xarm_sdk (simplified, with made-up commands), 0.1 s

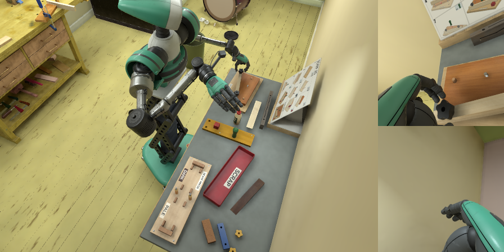R 479 -297 610, 81 -14 -57, 32 -71 63, 96, tips 15 -12 123, 21 106 124, 4 106 125, -13 107 122, -28 104 102. L 331 481 94, 0 0 -100, -88 -47 0, 45, tips 15 -17 124, 23 -77 125, 6 -77 126, -10 -40 66, -21 -40 59. Base. Camera 593 -984 1375, -25 54 -81, 91 42 0
right.set_servo_cartesian([478.6, -296.8, 610.5, 132.2, -32.0, 54.3])
right.set_gripper_position(850)
right.move_thumb(15.0, -12.0, 123.1)
right.move_index(21.1, 105.7, 124.2)
right.move_middle(4.0, 106.3, 125.3)
right.move_ring(-12.5, 106.7, 121.6)
right.move_little(-28.1, 104.4, 102.2)
left.set_servo_cartesian([330.6, 481.0, 94.4, 180.0, -0.2, -62.2])
left.set_gripper_position(396)
left.move_thumb(15.2, -17.0, 124.4)
left.move_index(23.4, -76.6, 125.3)
left.move_middle(5.9, -76.9, 125.5)
left.move_ring(-9.6, -40.5, 65.7)
left.move_little(-21.3, -39.7, 58.7)
base.move(0.0, 0.0, 0.0)

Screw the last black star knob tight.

right.set_servo_cartesian([479.3, -297.2, 610.1, 132.2, -32.0, 54.3])
right.move_thumb(14.9, -12.0, 123.1)
left.set_servo_cartesian([331.8, 480.4, 94.1, 180.0, 0.0, -34.6])
left.set_gripper_position(401)
left.move_thumb(15.4, -17.1, 124.4)
left.move_index(23.5, -77.1, 125.3)
left.move_middle(5.9, -76.1, 125.5)
left.move_ring(-9.6, -40.7, 65.1)
left.move_little(-20.8, -39.7, 59.1)
